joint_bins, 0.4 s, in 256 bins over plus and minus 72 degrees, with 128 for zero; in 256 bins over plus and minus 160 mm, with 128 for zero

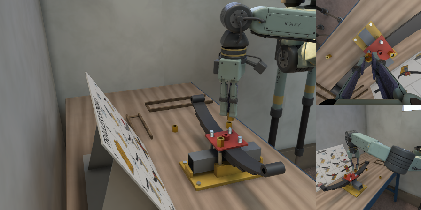R joints -68 112 79 99 67 97 -155, 695 122 175, 0 0 -100, 86 51 1, 17. Torso joints 583. Base. Camera 1268 666 515, -49 -78 -39, -84 54 -3

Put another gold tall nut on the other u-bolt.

128 128 129 128 129 128 128 17 128 128 128 128
